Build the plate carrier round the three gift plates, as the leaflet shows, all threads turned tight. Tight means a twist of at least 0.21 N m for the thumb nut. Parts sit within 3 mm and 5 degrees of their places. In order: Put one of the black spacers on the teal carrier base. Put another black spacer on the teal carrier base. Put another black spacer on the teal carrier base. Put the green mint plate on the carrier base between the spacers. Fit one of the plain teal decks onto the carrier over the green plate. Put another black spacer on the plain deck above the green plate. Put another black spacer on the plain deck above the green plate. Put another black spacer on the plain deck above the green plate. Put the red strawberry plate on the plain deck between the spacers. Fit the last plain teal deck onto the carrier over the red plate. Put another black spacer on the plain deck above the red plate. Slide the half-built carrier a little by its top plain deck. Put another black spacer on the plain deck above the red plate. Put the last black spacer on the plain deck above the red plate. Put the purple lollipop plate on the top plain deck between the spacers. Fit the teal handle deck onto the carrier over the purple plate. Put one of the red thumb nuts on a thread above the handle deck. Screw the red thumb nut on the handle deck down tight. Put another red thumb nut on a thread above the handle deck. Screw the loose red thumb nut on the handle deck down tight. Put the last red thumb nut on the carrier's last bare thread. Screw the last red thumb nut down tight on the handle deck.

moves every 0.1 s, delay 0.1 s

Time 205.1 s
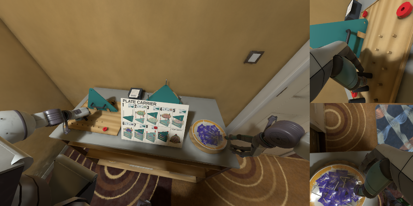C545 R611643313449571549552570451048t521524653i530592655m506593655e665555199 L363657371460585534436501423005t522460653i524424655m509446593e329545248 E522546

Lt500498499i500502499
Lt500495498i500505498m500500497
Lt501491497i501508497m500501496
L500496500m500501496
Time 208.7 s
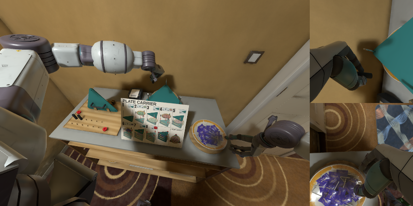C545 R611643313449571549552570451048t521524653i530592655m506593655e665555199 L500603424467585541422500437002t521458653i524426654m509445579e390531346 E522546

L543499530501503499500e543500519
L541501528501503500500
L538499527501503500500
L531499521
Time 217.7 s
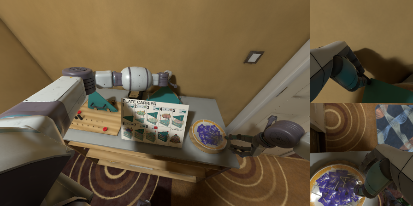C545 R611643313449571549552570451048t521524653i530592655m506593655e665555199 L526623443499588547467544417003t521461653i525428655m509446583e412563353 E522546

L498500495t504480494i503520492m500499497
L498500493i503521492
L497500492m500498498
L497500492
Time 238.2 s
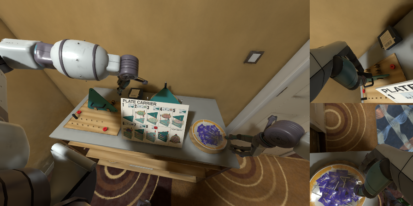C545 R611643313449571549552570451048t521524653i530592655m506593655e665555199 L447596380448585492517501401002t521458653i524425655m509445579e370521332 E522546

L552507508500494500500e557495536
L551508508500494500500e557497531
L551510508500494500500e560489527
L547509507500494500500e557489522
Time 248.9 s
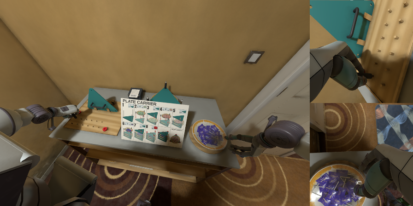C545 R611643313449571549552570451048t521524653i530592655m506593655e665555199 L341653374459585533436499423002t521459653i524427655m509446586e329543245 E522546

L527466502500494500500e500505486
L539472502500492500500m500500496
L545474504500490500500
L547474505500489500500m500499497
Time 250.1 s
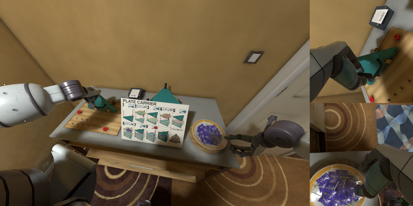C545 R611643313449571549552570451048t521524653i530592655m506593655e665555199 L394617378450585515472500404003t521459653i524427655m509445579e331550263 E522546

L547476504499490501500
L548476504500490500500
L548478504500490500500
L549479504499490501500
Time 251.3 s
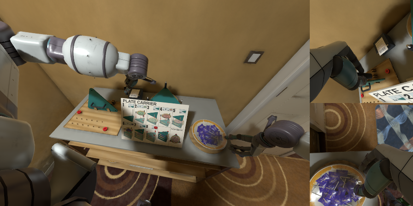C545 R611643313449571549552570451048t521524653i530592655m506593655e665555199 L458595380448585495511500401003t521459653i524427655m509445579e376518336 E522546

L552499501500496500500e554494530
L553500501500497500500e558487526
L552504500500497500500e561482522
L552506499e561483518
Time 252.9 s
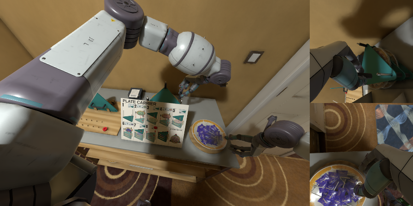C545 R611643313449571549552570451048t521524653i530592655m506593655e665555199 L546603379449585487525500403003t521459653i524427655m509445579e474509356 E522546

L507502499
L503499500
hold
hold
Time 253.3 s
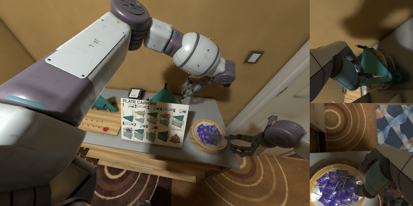C545 R611643313449571549552570451048t521524653i530592655m506593655e665555199 L549603379449585487524500403003t522459653i524427655m509445579e479510355 E522546

L500500500500499500500
hold
L500501500
L499503500502500500500
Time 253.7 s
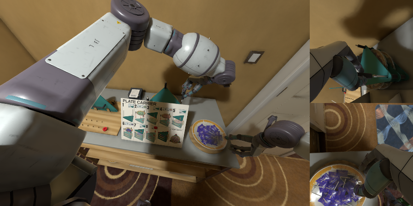C545 R611643313449571549552570451048t521524653i530592655m506593655e665555199 L549604379449585487525500403003t522459653i524427655m509445579e478510355 E522546

L499506500504500500500
L500507500
L500508500
L500510500
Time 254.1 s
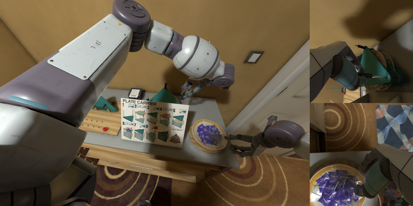C545 R611643313449571549552570451048t521524653i530592655m506593655e665555199 L549606379449586490525504403003t522459653i524427655m509445579e479511355 E522546

L500513500
L500521500
L500529501e507515500
L499530500
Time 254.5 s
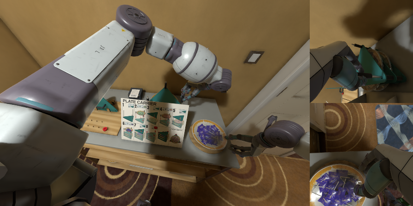C545 R611643313449571549552570451048t521524653i530592655m506593655e665555199 L549614379449586490525503403003t522459653i524427655m509445579e480516356 E522546

L500524500
L500519500
L500513500
hold
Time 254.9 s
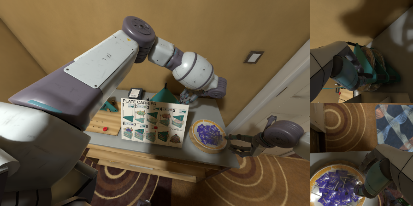C545 R611643313449571548552570451048t521524653i530592655m506593655e665555199 L549624379449585490525503403003t522459653i524427655m509445579e483522356 E522546

hold
L500500500
hold
Lt500505500i500497500
Lt500504500
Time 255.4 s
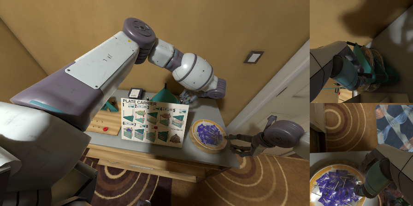C545 R611643313449571549552570451048t521524653i530592655m506593655e665555199 L549625380449586490525503403003t522459653i524427655m509445579e483523356 E522546

Lt500504500
Lt500505500i500497500
Lt499505500i501497500
hold
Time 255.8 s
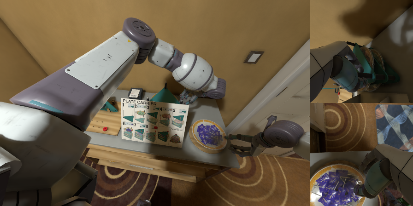C545 R611643313449571549552570451048t521524653i530592655m506593655e665555199 L549625380449586490525503403009t522464653i524424655m509445579e483523356 E522546

Li501497500
Li501497500
Li501497500
Li502497500
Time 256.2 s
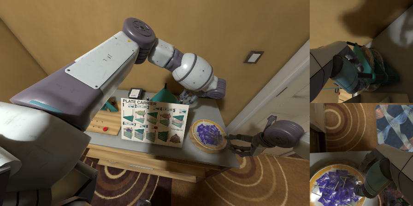C545 R611643313449571549552570451048t521524653i530592655m506593655e665555199 L549625379449586490525503403015t521467653i525420655m509445579e483523356 E522546

hold
hold
Li502499500
L500499500
L500494500
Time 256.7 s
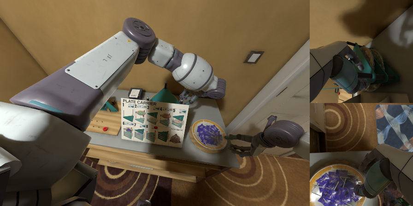C545 R611643313449571549552570451048t521524653i530592655m506593655e665555199 L549625380449586490525503403016t521468653i528417655m509445579e483523356 E522546

L500486500i501500500
L500472500e497481499
L501462501e496475498
L508460506e501477496
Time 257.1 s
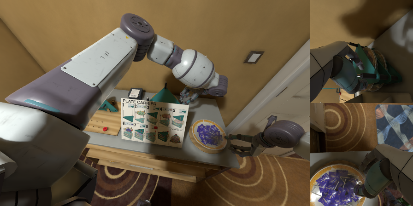C546 R611643313449571548552570451048t521524653i530592655m506593655e665555199 L549618379449586490525503403017t521468653i529416655m509445579e482519356 E522546

L515465511
L515476511
L511487509
L505496505
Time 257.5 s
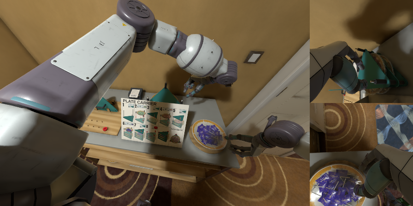C545 R611643313449571549552570451048t521524653i530592655m506593655e665555199 L554603383450586490525503403017t521468653i530417655m509445579e483511354 E522546

hold
L500499500
hold
L500500500
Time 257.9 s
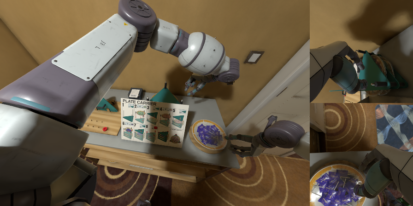C545 R611643313449571549552570451048t521524653i530592655m506593655e665555199 L555602384449586490525503403017t521468653i530417655m509445579e484511353 E522546

Lt500505502i500493502m500501504
Lt500518503i500482503m499502525
Lt500534501i500466501m498481559
Lt501536498i500466498m497443566
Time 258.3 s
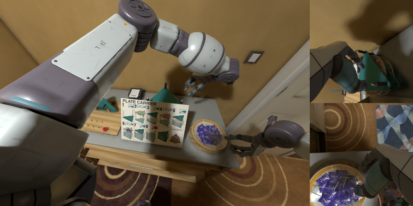C545 R611643313449571549552570451048t521524653i530592655m506593655e665555199 L555602384449586490525503403026t520474655i530408657m509447587e484511353 E522546

Li500477497m498432545
Lt501514498i500489498m499452516
Lt500507498i500494498m500479501
Lt500504499m500486500
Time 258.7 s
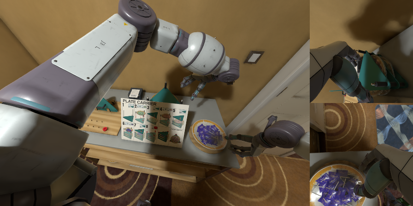C545 R611643313449571549552570451048t521524653i530592655m506593655e665555199 L555602384449586490525503403111t521510653i530373655m506384654e484511354 E522546

hold
Lt500495501i501500500m500503500
L502501499499500499500t500490501i500503500m500511500
L505502499497499497500t500488501i500506500m500512500
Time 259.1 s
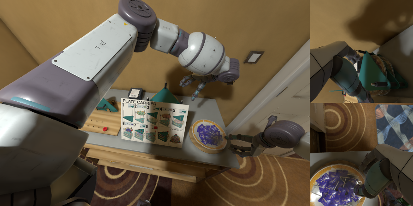C545 R611643313449571549552570451048t521524653i530592655m506593655e665555199 L555602384449586490525503403119t521513652i530374655m506372654e484511353 E522546

L508506497494496493500t500489500i500507499m500510500
L511511494492494489500t500490500i500506498m500510500
L512517492491494487500t500489500i500506499m500510500
L512520491491494487500t500489500i500507500m500510500e487517506
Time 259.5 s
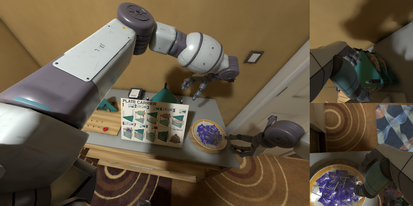C545 R611643313449571549552570451048t521524653i530592655m506593655e665555199 L559605382459589481530493405092t522498653i530384655m506388654e482515355 E522546

L511522490490494486500t500489500i500509500m500511500e486518506
L511524489490494486500t500489500i500511500m500511500
L511526489490494486500t500490500i500511500m500510500
L511527488490493486500t500492500i500511500m500505500
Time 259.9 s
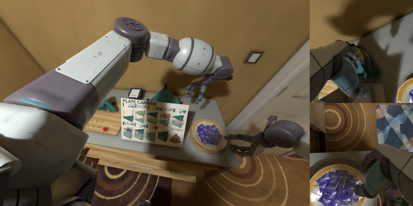C545 R611643313449571549552570451048t521524653i530592655m506593655e665555199 L565615377479591465535473410066t521484653i530394654m506401654e476524358 E522546

L511527488490493486500t500498500i500506500m500503500
L510528488490494486500t500499500i500505500e483527504
L510530487489494486500t500502500i500501500e483528503
L510530487489493486500t500497500i500503500m500502500
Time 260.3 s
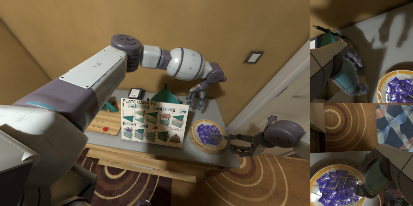C545 R611643313449571549552570451048t521524653i530592655m506593655e665555199 L571626371501587450535453419052t522478653i530404654m506407654e470536360 E522546

L510530487490493487500t500499500m500501500
L509529488491494487500t500498500
L507522490493495489500i500501500m500499500
L504515493495496493500i500501500
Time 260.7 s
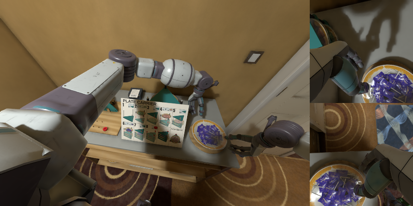C545 R611643313449571549552570451048t521524653i530592655m506593655e665555199 L577639365522576439531435431049t522477653i530407655m506408654e463550360 E522546

L503507497498498496500
L501504498
hold
L500501500
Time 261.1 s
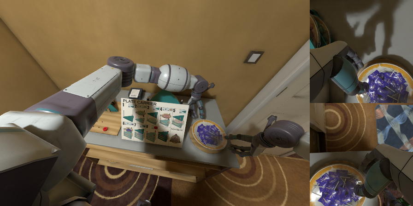C545 R611643313449571549552570451048t521524653i530592655m506593655e665555199 L578643363529571436529430435048t522476653i530408654m506408654e460555360 E522546

hold
hold
hold
Le502491502
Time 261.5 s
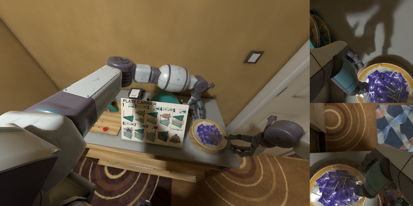C545 R611643313449571549552570451048t521524653i530592655m506593655e665555199 L578643363529572436529430435048t522476653i530408654m506407654e460555360 E522546

Le505482502
L501499500e506478502
Le505483501
L499501500499500500500
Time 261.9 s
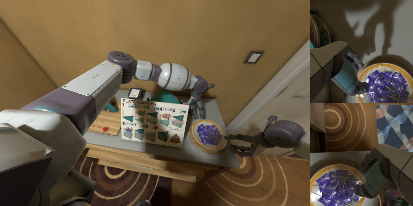C545 R611643313449571549552570451048t521524653i530592655m506593655e665555199 L578643363529572437529430435048t522476653i530408654m506407654e462549360 E522546

hold
hold
hold
hold
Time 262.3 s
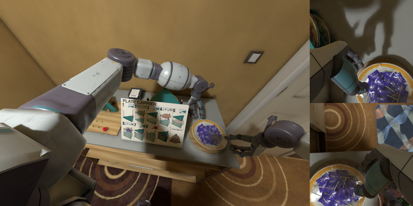C545 R611643313449571549552570451048t521524653i530592655m506593655e665555199 L578643363529571436529430435048t522476653i530408654m506407654e462547360 E522546

R500506499 L501506499
R500514499 L501513498
R500525499 L500523498
R499530500 L501528499e505513498
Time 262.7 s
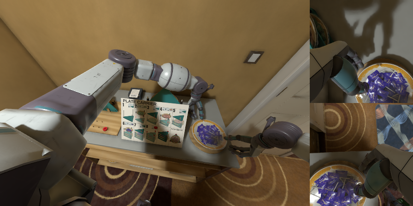C545 R611646313449571548552570451048t521524653i530592655m506593655e665556199 L578646363529571436529430435048t522476653i530408654m506407654e463549360 E522546

R496527505 L504527494e508512497
R493518511 L508518489e509509497
R492508513 L509508488e508504498
R492504510500501500500 L506504489e506502499
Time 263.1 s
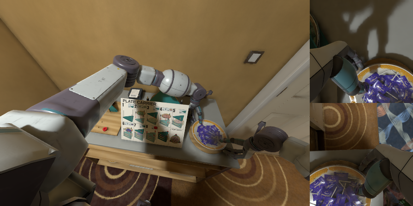C546 R609657315449571548552571451048t521524653i530592655m506593655e664561204 L580656360529571436529429435048t522476653i530408654m506407654e466554359 E522546

R495501506 L504500493
hold
hold
hold
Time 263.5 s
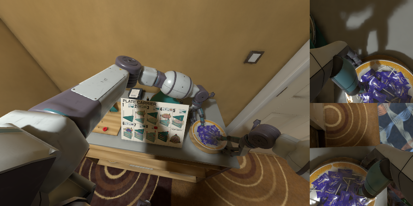C545 R607658318449571549551571451048t521524653i530592655m506593655e663562207 L582656357529571436529430435048t522476653i530408654m506407654e468555359 E522546

Rt500504500i500497500m500498500 Lt500498500i500501500m500502500
Rt500507500i500493500m500494500 Lt500495500i500505500m500505500
Rt500507500
Rt500505500i500493500m500494500 Lt500496500i500505500m500505500
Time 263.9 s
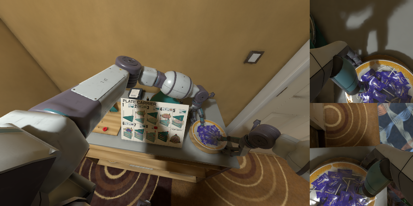C545 R607658318449571549551571451039t522529654i530588655m506589655e663562207 L582656357529571436529430435042t522474653i530411655m506411654e468555359 E522546

Rt500504500i500493500m500494500 Lt500496500i500505500m500505500
Rt500504500i500498500m500494500 Lt500496500i500505500m500505500
Rt500505500i500499499m500494500 Lt500496500i500499500m500505500
Rt500505500m500498500 Lt500496500m500500499
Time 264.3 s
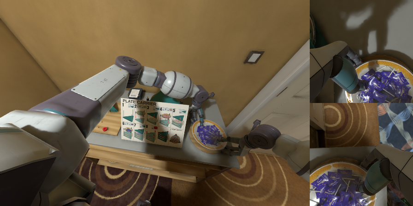C545 R607658318449571549551571451029t522534654i530584656m506582655e663562207 L582657357529571436529430435033t522469653i530415655m506416655e468555359 E522546

Rt500505499m500500499 Lt499496500m500499500
Rt500502500 Lt499496500
Rt500504499i500495499m500495499 Lt500496500
Rt500508498i500491498m500493498 Lt500496500
Rt501513496i499489497m500492498 Lt500496500
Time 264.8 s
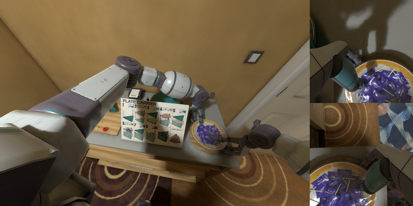C545 R607658318449571549551571451024t522538653i530584655m506582655e663562207 L582656357529571436529430435029t521463653i530412655m506415655e468555359 E522546

Lt500496500
Lt500497499i500504499m500503499
Ri500491498 Lt501492497i500507498m500505498
R500499500 Lt501488496i500510498m500506498
R500495500 L500496500
R500489501 L499490501
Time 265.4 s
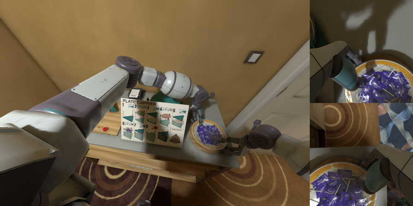C545 R607658318449571549551571451020t522541652i530583654m506580655e663562207 L582657357529571436529429435024t521459652i530414654m506416654e468555359 E522546

R500480506500499500500 L499479504501499500500m500506498
R500472511500498500500 L498471508501498500500
R500463519500497499500e501489514 L496463515500497500500e492478503
R500459526499496499500e501489521 L494459521500496500500e491476503
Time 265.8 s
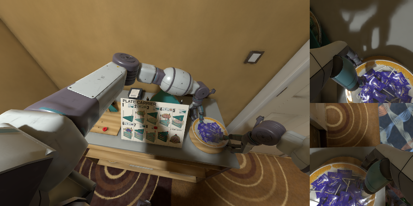C545 R607650320448570549551571452020t521542652i530583654m506580655e664560207 L581648359531571437529430435022t521458652i530414654m505416655e465551360 E522546

R501455531499495500500t501509498i500490497m501493497e500489524 L494456525500495500500e490475503
R500455531499495500500e499490526 L494456524500495501500e491477502
R501454531500495500500e499490527 L494454524500495501500e492477502
R500453532500494500500e498489529 L493454524500495500500e491476501
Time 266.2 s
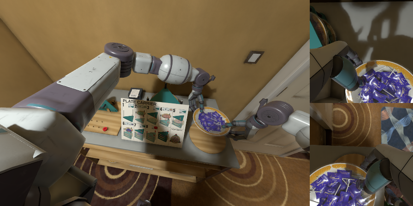C546 R608632332445571545555571455020t521541652i530582654m506580655e664556216 L579630369535571439534429438022t521457652i530415654m505416655e460541361 E522546

R496456533499493500500e496490534 L489456524500495500500
R491457535500493499500e494489538 L483457525500493501500
R485461537500492499500e491490542 L475461525500492501500
R479464539500490499500e488491546 L468465524501491500500
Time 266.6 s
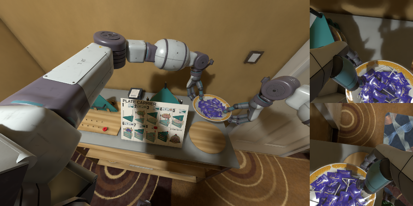C545 R606612346441570540559571461019t521542652i530582654m506580655e662551229 L574611380541571442540429441022t521457652i530415654m505416655e454531361 E522546

R472470539500488499500e485492548 L460470522501489500500t502493498
R466478537499488499500e482494549 L453478518500488501500
R461484536500488499500e479495549 L449484516500488501500
R458490534500487499500t502509498e477497548 L447490514500488501500
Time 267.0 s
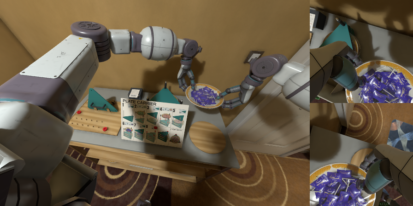C545 R595600361435571529564571471019t521542652i530582654m506580655e656548249 L558598390550571450548429448022t521457652i530415654m505416655e438524361 E522546

R456495532500487499500e475499546 L446495511500488501500
R455499530500487499500e473500545 L445499508500487501500
R454499530500487499500e471499544 L445500507500487501500
R452500529500488499500e468499543 L445500507500488501500
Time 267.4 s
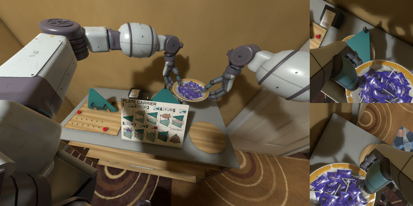C546 R577597375431571516569571484020t521542652i530582654m506580655e646547268 L535596396558571460557429458022t521457652i530415654m505416655e416522356 E522546

R452500530500488499500e465499542 L446500508500488501500
R452501530500488499500e463498541 L447501507500488501500
R453509529500488499500e461501539 L449509506500488501500
R456518526501489499500e462506534 L454518506500489501500
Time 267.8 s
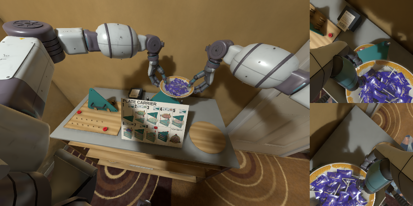C545 R557597387429571502571571497020t521542652i530582654m506581655e631547286 L512596400565571472564429470022t521457652i530415654m505416655e396522349 E522546

R468530519501492499500e471512523 L468530505500492501500
R481541511501496499500e481518513 L482541503500495501500
R493542504e490520505 L494542500
R499533501e495516501 L500533500
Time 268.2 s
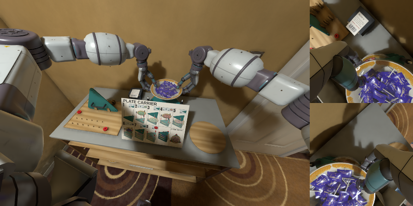C545 R543610395430571493571571506020t522542652i530582654m506581655e620552297 L498608402568570480567429478022t521457652i530415654m505416655e387527344 E522546

R500522500501500499500e497509500 L502521499
R499515498t503508498m500492497 L500514498
R498506498500500499500 L500507498
R499503499 L500503499
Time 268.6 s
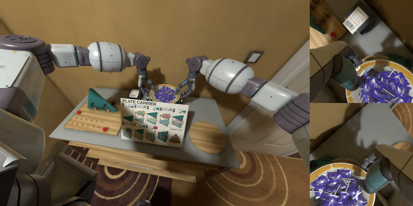C546 R542620396429571493570571507020t522542652i530582654m506581655e617557296 L496619402568571480567429478022t521457652i530415654m505416655e386531344 E522546

R499502500
hold
Lt503494499i499509498m501507498
hold
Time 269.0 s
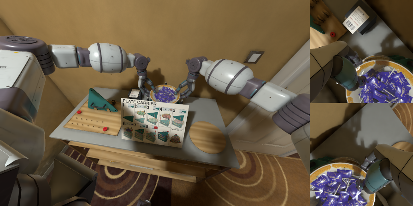C546 R542621396430571493570571507020t522542652i530582654m506580655e617558296 L496620403568571480567429478022t521457652i530414654m505416655e387532344 E522546

R499500499 L501500499
R500502499 L502502500499500501500
R500505500499500500500 L502504500
R500508501498500500500 L503506501498500501500
